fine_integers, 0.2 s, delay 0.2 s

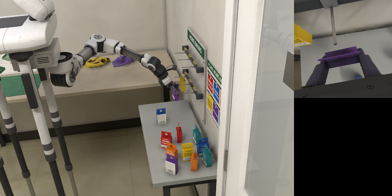R 847 139 199, 54 0 -84, 4 -100 2, 55. Base. Camera 506 -1520 1093, 9 87 -48, 99 -14 -7
84706,13902,19928,30057,732,8752,5539,0,0,0

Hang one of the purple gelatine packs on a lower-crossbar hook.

85037,14475,20175,29946,-233,9253,5342,4,1,0
